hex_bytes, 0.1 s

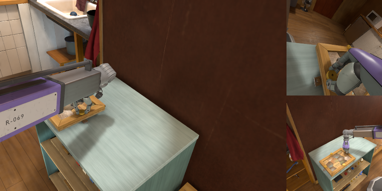R -218 668 766, 1 100 -1, -100 1 0, 21, tips 15 27 122, 24 62 123, 6 64 123, -9 31 75, -17 31 66. Base. Camera 719, 6 58 81, 100 -10 0

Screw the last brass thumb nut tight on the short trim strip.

7FC8058007FD805ADDEF38008008008008008008008008008017FD7F27FE8017EF800800800
